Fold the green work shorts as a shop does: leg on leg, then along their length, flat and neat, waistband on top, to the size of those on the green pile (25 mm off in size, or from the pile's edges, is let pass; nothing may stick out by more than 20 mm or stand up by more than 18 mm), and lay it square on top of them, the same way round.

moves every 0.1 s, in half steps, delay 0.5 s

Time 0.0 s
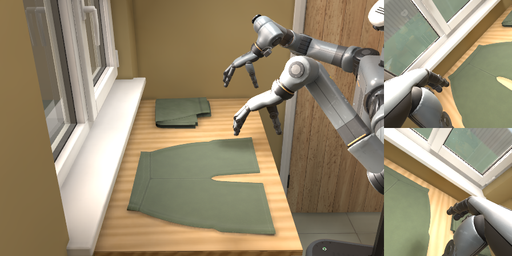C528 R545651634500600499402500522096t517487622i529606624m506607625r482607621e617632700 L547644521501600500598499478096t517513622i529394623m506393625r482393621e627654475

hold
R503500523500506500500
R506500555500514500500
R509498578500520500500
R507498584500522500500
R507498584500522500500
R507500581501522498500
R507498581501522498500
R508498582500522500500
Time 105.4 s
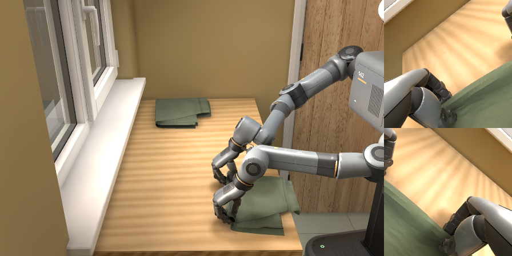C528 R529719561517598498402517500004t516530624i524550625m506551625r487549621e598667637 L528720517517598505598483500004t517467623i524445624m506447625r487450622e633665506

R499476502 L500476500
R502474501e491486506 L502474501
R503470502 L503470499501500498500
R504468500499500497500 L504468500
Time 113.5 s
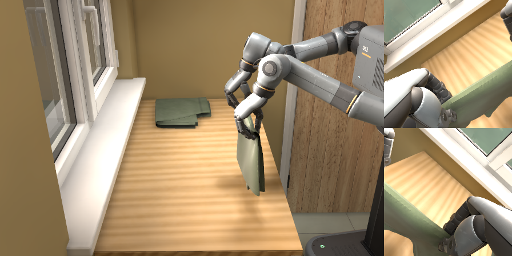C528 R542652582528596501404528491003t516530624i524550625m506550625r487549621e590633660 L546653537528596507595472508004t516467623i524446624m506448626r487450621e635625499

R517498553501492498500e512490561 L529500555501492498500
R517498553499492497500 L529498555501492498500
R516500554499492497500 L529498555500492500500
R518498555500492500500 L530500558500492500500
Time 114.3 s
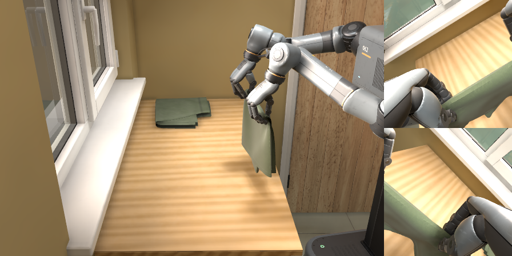C528 R549652606529596504406529480003t516531624i524550625m506550625r487549621e594632687 L558652562527596511594471519004t516467623i524446624m506448626r487450621e632627502

R518500551501490498500 L532500555501492498500e481470512
R518498551501490498500 L532498555500492500500e479466515
R516496550500492500500 L534498556500490500500e478466517
R517498548500492500500 L532500555501490498500e479468520
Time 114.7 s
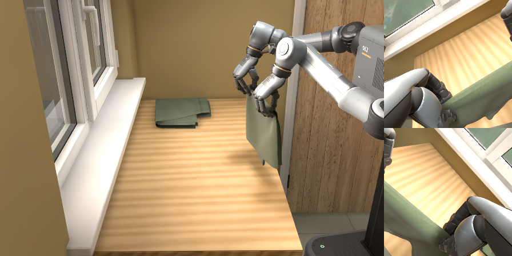C528 R553652618528596506408529474003t517531624i524550625m506550625r487549621e599632698 L565652574526596513592472526004t516467623i524446623m506447626r487450621e629628506

R517498548500490500500 L532500555501492498500e477470526
R517500548501490498500 L531498552500490500500e477462526
R518500544501490498500 L531500552500490500500e476460528
R516498543500490500500 L530498551500492500500e478460529
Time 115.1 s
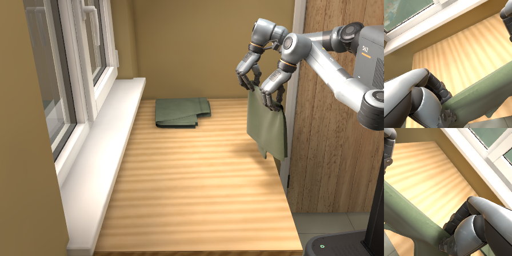C528 R556652629528596508410529468003t517531624i524550625m506550625r487549621e606632708 L572652586525596514590472532004t516467623i524446623m506447626r487450621e624621509

R516498543500490500500 L529496548500492500500e480470530
R516498543501490498500 L529498548500490500500i498519492e479474534
R518500539501490498500 L528500545501490498500e482472533
R515498537500492500500 L528498543501492498500m500515492e485470533
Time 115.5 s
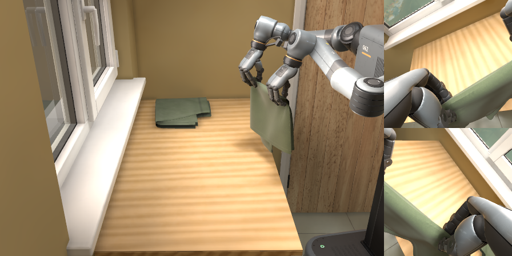C528 R560652639527596510412529461003t517531624i524550625m506550625r487549621e614631716 L579653598524596516588471539004t515467623i524446623m506447626r487450621e619614514

R514500534501492498500 L526500542500492500500t507462483i498519491m500516493e485472536
R512498533501492498500 L526500542500492500500m500516492e487466537
R512498533500492500500 L524498538500492500500t507462482
R513498532500492500500 L523498535500492500500t507461482i498520491
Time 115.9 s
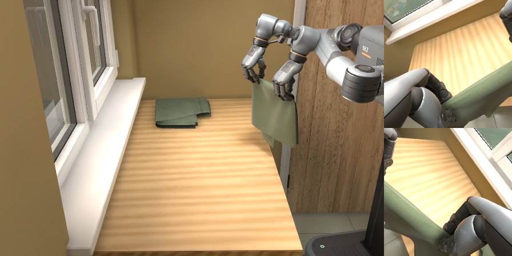C528 R564652649526596512416529455003t517531624i524550625m506550625r487549621e623629723 L585652609523596518585471545004t515467623i524447624m506447626r487450621e615607522

R514498527501492498500 L523500535501494498500i498520490
R511498523501492498500 L521498531501494498500e494478534
R510498522500494500500 L518498528500494500500t507461481i498520490e497464531
R509498520500494500500 L516498524502494501500e499472525
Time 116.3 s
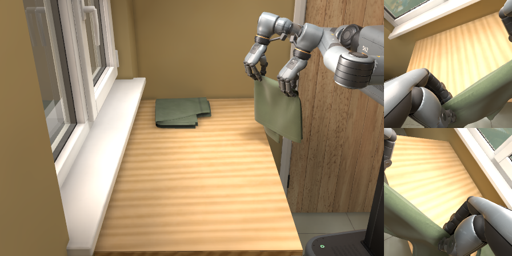C528 R566652656525596514418529450003t517531624i524550625m506550625r487549621e630627727 L590652618522596519582471550004t515467624i524447624m506448626r487450621e612601530

R506498513 L511498516e498492515
L504500505500500500500
hold
hold
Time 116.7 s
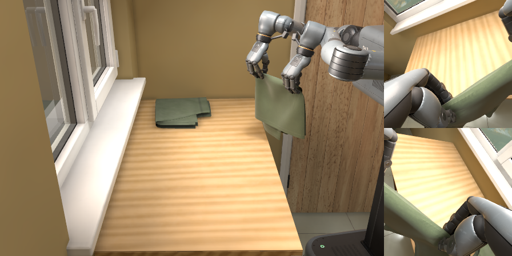C528 R569652662525596515421529446003t517531624i524550625m506550625r487549621e635627730 L595653625521596520579471554004t514467624i524447624m506448626r487450621e610597537

hold
hold
R502498501 L503498499
R502498501 L503496499
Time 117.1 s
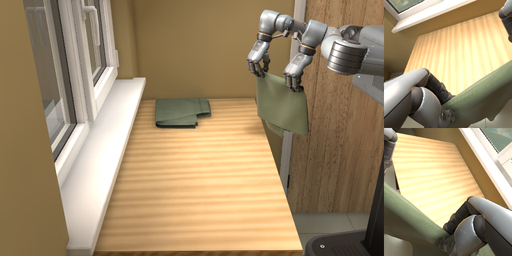C528 R570652664525596515422529445003t517531624i524550625m506550625r487549621e637628730 L596653627521596521578471555004t514467624i524447624m506448626r487450621e610596540

hold
hold
hold
hold
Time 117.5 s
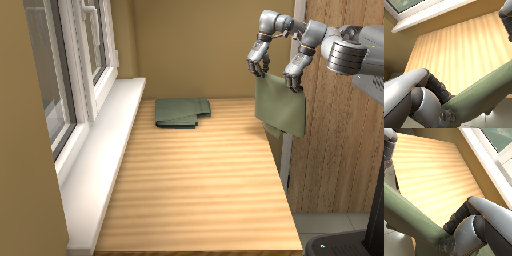C528 R570651664525596515422529445003t517531624i524550625m506550625r487549621e637628730 L596653627521596521578471555004t514467624i524447624m506448626r487450621e610596539

hold
hold
hold
hold
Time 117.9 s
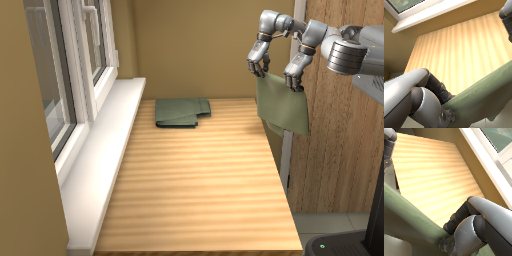C528 R570651664525596516422529445003t517531624i524550625m506550625r487549621e637628730 L596652627521596521578471555004t514467624i524447624m506448626r487450621e610596539

hold
hold
hold
hold
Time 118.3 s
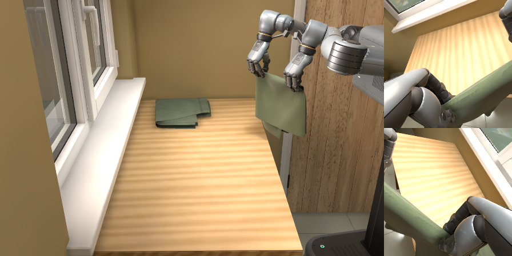C528 R570651664525596516422529445003t517531624i524550625m506550625r487549621e637628730 L596652627521596521578471555004t514467624i524447624m506448626r487450621e610596540

hold
hold
hold
hold
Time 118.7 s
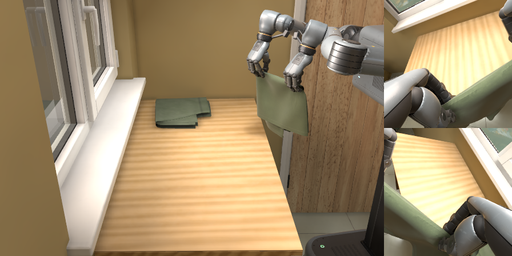C528 R570651664525596516422529445003t517531624i524550625m506550625r487549621e637628730 L596652627521596521578471555004t514467624i524447624m506448626r487450621e610596540

hold
hold
hold
hold
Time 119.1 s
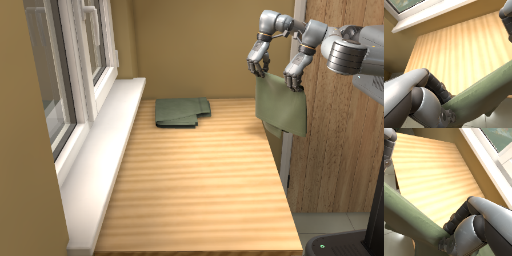C528 R570651664525596516422529445003t517531624i524550625m506550625r487549621e637628730 L596652627521596521578471555004t514467624i524447624m506448626r487450621e610596540

hold
hold
hold
hold
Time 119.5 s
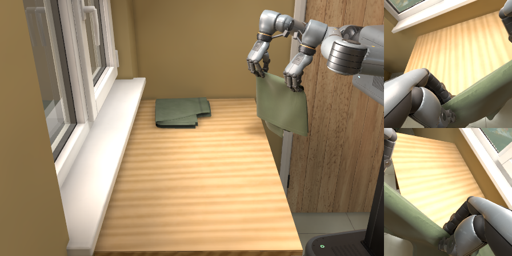C528 R570651664525596516422529445003t517531624i524550625m506550625r487549621e637628730 L596652627521596521578471555004t514467624i524447624m506448626r487450621e610596540

hold
hold
hold
hold
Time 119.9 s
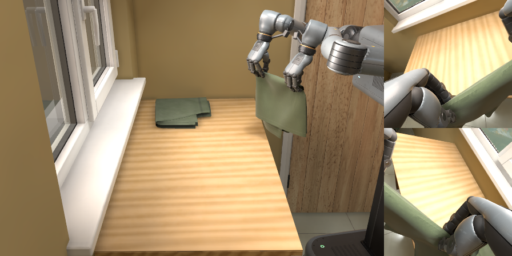C528 R570651664525596516422529445003t517531624i524550625m506550625r487549621e637628730 L596652627521596521578471555004t514467624i524447624m506448626r487450621e610596539

Re494522494
Re487552483
Re482564475
Re483564471
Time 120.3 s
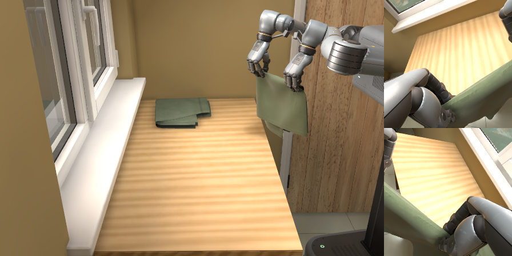C528 R570651664525596516422529445003t517531624i524550625m506550625r487549621e637628730 L596652627521596521578471555004t514467624i524447624m506448626r487450621e610596539

Re481564465
Re482562461
Re484548465
hold
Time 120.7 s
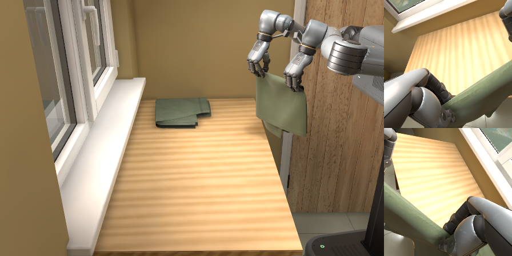C528 R570651664525596515422529445003t517531624i524550625m506550625r487549621e635637727 L596652627521596521578471555004t514467624i524447624m506448626r487450621e610596540

hold
L503500499
hold
hold
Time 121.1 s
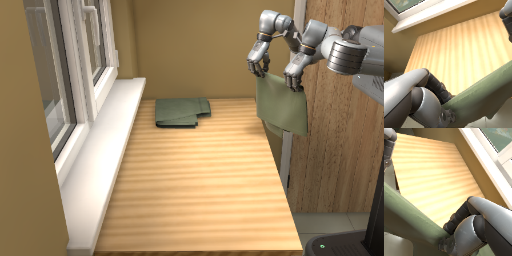C528 R570652664525596515422529445003t517531624i524550625m506550625r487549621e631649719 L596652627521596521578471555004t514467624i524447624m506448626r487450621e610596539

hold
hold
hold
hold
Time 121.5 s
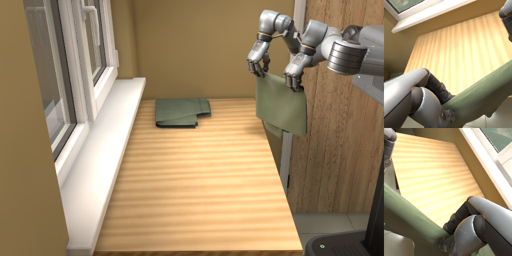C528 R570652664525596515422529445003t517531624i524550625m506550625r487549621e631650719 L596652627521596521578471555004t514467624i524447624m506448626r487450621e610596539

hold
hold
hold
hold
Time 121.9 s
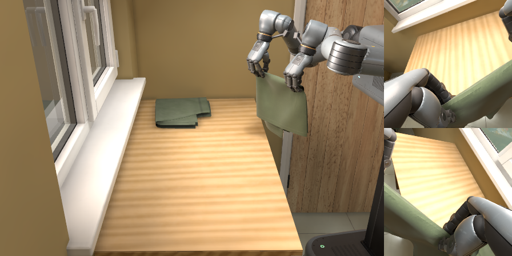C528 R570652664525596515422529445003t517531624i524550625m506550625r487549621e631650719 L596652627521596521578471555004t514467624i524447624m506448626r487450621e610596539

hold
hold
hold
hold
hold
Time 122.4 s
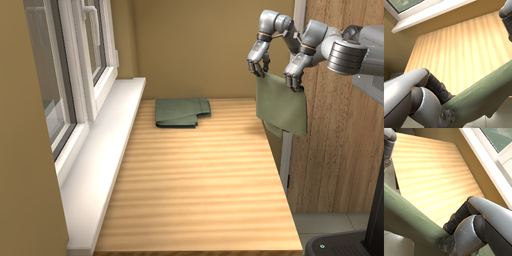C528 R570652664525596515422529445003t517531624i524550625m506550625r487549621e631650719 L596652627521596521578471555004t514467624i524447624m506448626r487450621e610596539

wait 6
B504500500
B517500500
B530500500
B537500500
B532500500
